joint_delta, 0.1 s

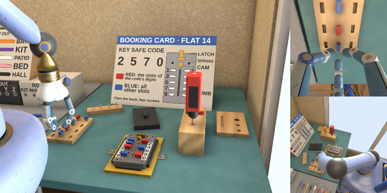R joints -52 57 -49 124 75 40 67, 422 59 818, 0 -1 -100, -50 -87 1, 18, tips 0 -17 146, 14 8 147, -15 8 147. Torso joints 583. Base. Camera -249 -402 1197, 90 23 -36, 24 -97 -4

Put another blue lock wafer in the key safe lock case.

R508502510503518491483501t500499501i500500500m501500499
